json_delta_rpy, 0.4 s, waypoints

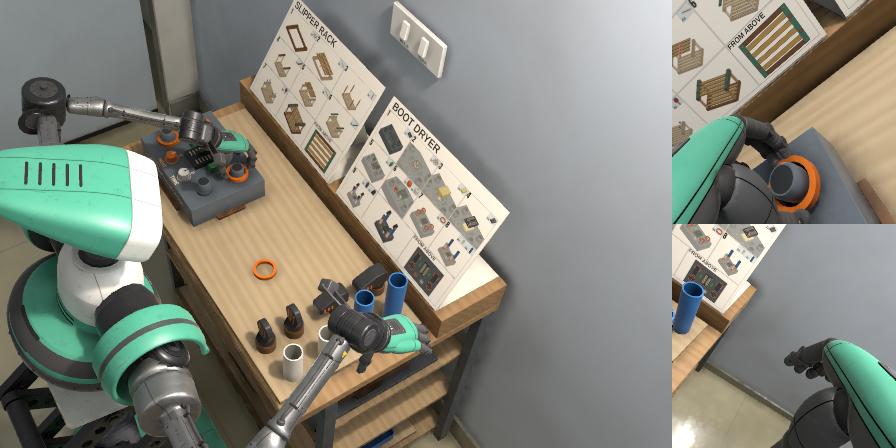R 431 -412 1105, 0 0 -100, 100 0 0, 96, tips 15 -12 123, 21 106 124, 4 106 125, -13 107 122, -28 104 102. L 510 331 863, 1 2 -100, -100 0 -1, 50, tips 15 -12 124, 24 -77 125, 6 -76 125, -10 -43 56, -22 -41 51. Base. Camera -104 -943 2378, 38 51 -77, 84 -54 5

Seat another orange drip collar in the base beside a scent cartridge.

{"right": {"position": {"x": -0.1, "y": 0.1, "z": 0.3}, "rotation": {"roll": 0.0, "pitch": -0.2, "yaw": 0.0}}, "left": {"position": {"x": 0.2, "y": -0.2, "z": -7.8}, "grip": 0.37, "thumb": {"thumb_x": 1.3, "thumb_y": -20.0, "thumb_z": -3.0}, "index": {"index_x": -1.1, "index_y": 10.2, "index_z": -1.4}, "middle": {"middle_x": -0.1, "middle_y": 9.5, "middle_z": -2.3}, "ring": {"ring_x": -0.2, "ring_y": -0.3, "ring_z": -0.2}, "little": {"little_x": 0.4, "little_y": 0.0, "little_z": 0.0}}, "base": {"forward": 0.3, "left": -0.5, "turn_left": 0.0}}
